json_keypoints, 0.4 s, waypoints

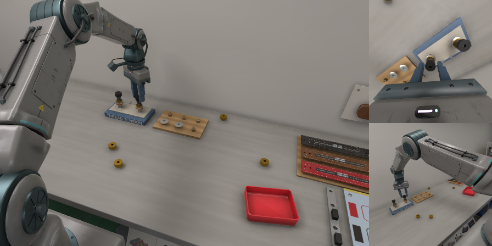R 711 125 916, -1 -1 -100, 50 87 -1, 35. Base. Camera -73 -326 1435, 77 26 -58, 33 -94 3
{"arm": {"points": [711.6, 126.6, 1036.2, 697.2, 101.1, 916.6, 724.8, 149.2, 915.9]}, "base": [0.0, 0.0, 0.000]}

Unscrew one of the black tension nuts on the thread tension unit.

{"arm": {"points": [711.9, 126.4, 1037.0, 684.1, 121.0, 917.1, 739.1, 128.7, 916.9]}}
